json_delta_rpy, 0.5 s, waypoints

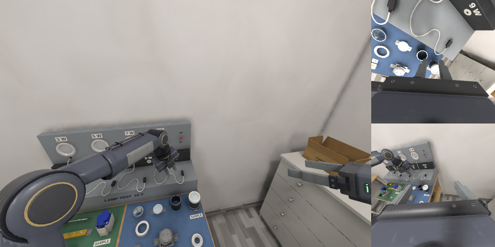R 265 -385 330, 82 37 -43, 31 -93 -20, 110. L 529 -27 117, 16 -21 -96, 47 -84 26, 30. Base. Camera 62 -17 594, 89 -16 -43, -17 -98 0

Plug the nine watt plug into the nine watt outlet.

{"right": {"position": {"x": 0.0, "y": -0.3, "z": -0.1}, "rotation": {"roll": 0.0, "pitch": -0.1, "yaw": 0.1}}, "left": {"position": {"x": 58.7, "y": -60.0, "z": -41.8}, "rotation": {"roll": 22.9, "pitch": -14.4, "yaw": -26.3}}, "base": {"forward": -0.1, "left": 0.0, "turn_left": 0.0}}
